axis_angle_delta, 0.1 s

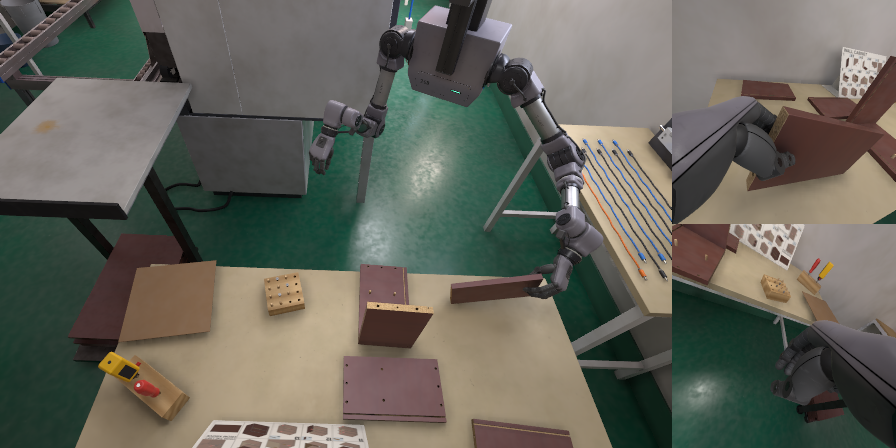R 462 -279 923, -1 1 -100, 100 -1 -1, 17, tips 16 31 125, 22 62 125, 5 63 125, -11 40 66, -27 38 59. L 558 530 908, 34 -63 -70, -88 -47 0, 11, tips 15 -35 123, 22 -62 125, 5 -61 125, -12 -60 121, -30 -58 109. Base. Camera 1309 233 1855, -54 -28 -79, -50 86 3

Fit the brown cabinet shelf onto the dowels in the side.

right position: 0.0 0.0 0.0; thumb: 0.0 0.0 0.0; index: 0.0 0.0 0.0; middle: 0.0 0.0 0.1; ring: 0.0 0.0 0.0; little: 0.0 0.0 0.0
left position: 0.4 -0.5 2.8; rotation: 0.89 0.46 0.00 8.8; gripper: 0.0; thumb: 0.9 -5.0 -3.6; index: -0.3 3.1 -1.6; middle: 0.0 1.8 -0.9; ring: 0.1 0.8 -0.3; little: -0.2 0.2 0.0
